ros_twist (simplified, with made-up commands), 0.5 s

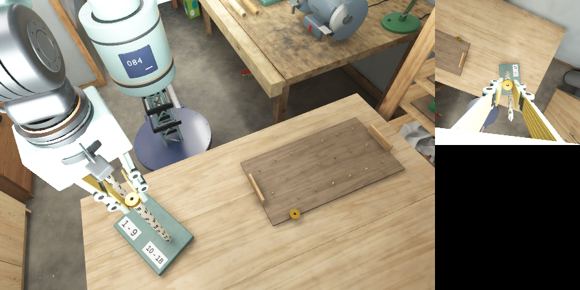R 801 -92 322, 0 0 -100, 24 -97 0, 28. Camera 1100 46 805, -57 12 -81, 36 93 -12

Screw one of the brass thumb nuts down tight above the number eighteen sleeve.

twist: {linear: {x: -0.001, y: 0.001, z: 0.000}, angular: {x: 0.00, y: 0.00, z: -1.55}}
gripper: {position: 0.000}
